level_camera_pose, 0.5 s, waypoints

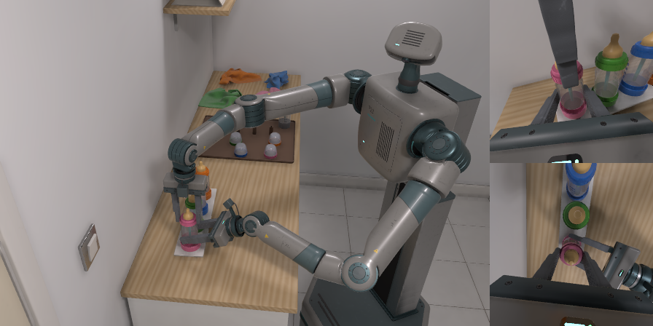R -177 980 1103, 0 100 0, 99 0 -12, 57. L -182 1052 1106, -87 42 27, 29 0 96, 57. Base. Camera 1111, 0 57 82, 100 -1 0
R456745526500600500599500488057 L454763526413542527529500596057 B500500500

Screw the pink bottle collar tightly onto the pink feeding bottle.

R456745526500600501533500406053 L454763526413542527529500596052
